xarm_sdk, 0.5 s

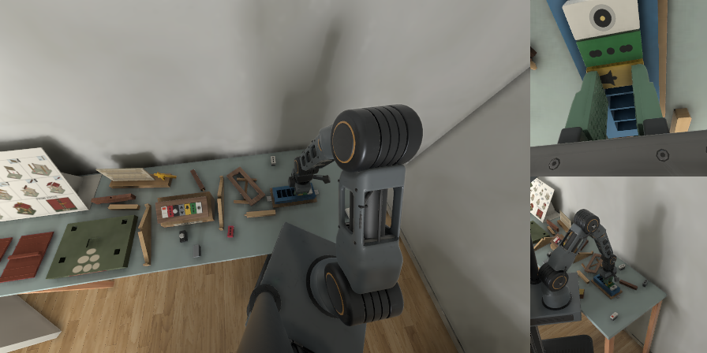R 364 194 68, 0 -1 -100, -85 -53 1, 25. Base. Head 24 61. Camera -3 191 776, 45 20 -87, 40 -92 0
arm.set_servo_cartesian([364.1, 194.0, 68.4, 179.7, -0.2, -58.2])
arm.set_gripper_position(223)
base.move(0.0, 0.0, 0.0)
head.move(23.6, 60.6)

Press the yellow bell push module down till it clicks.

arm.set_servo_cartesian([364.8, 193.8, 64.3, 179.4, 0.0, -58.2])
base.move(0.1, 0.0, 0.0)
